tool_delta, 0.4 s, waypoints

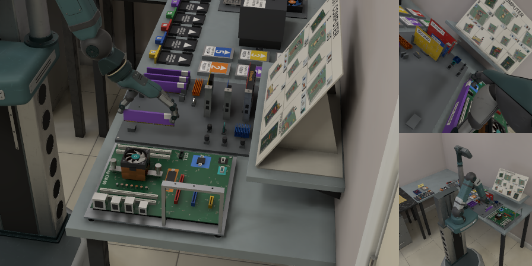R -111 944 1323, 1 100 4, 98 0 -18, 96, tips 15 -24 116, 21 121 115, 4 113 119. Base. Camera 1040, 1 60 80, 100 -2 0

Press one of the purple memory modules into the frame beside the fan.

R500500500500500500500t500510504i499482507m500501500 B533500501
